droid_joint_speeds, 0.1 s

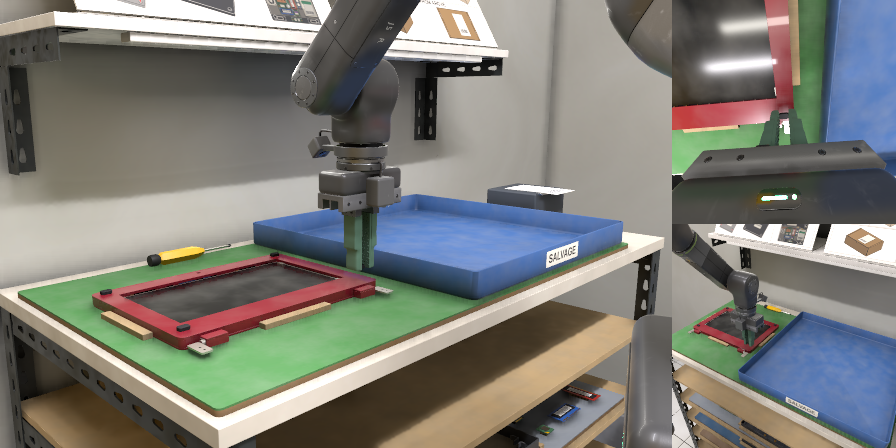R joints 20 47 89 0 43 0, 503 -235 850, 0 0 -100, -35 -94 0, 13. Torso joints 462. Base. Camera 179 532 1064, 42 -89 -20, -91 -42 0

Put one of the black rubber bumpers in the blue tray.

[0.18, -0.15, 0.04, 0.00, 0.12, -0.18, 1.00, -0.001, 0.000, 0.000, 0.00]
